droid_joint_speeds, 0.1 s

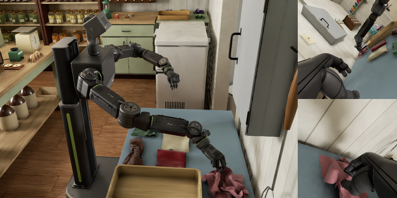R joints 74 41 -83 46 32 -49 72, 717 -478 806, 22 -19 -96, 72 -63 29, 0, tips 14 36 102, 19 49 104, 5 48 103, -9 36 47, -18 35 43. L joints 55 71 -68 114 135 -25 -64, 485 155 887, 25 -52 -82, -36 73 -57, 40, tips 13 -13 105, 20 -65 105, 5 -66 106, -8 -34 56, -18 -33 50. Torso joints 617. Base. Camera 561 -1469 1675, -13 87 -47, 99 13 -3

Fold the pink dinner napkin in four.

[0.23, 0.15, -0.17, 0.30, 0.10, -0.15, 0.00, 0.99, 0.000, 0.000, 0.000, 0.000, 0.000, 0.000, 0.000, -0.015, 0.005, 0.000, 0.000, 0.000, 0.000, 0.000, 0.000, -0.01, 0.00, 0.00, 0.00, 0.00, 0.00, -0.01, 0.51, 0.000, 0.000, 0.000, 0.000, 0.000, 0.000, 0.000, 0.000, 0.000, 0.000, 0.000, 0.000, 0.000, 0.000, 0.000, 0.004, 0.000, 0.000, 0.00]
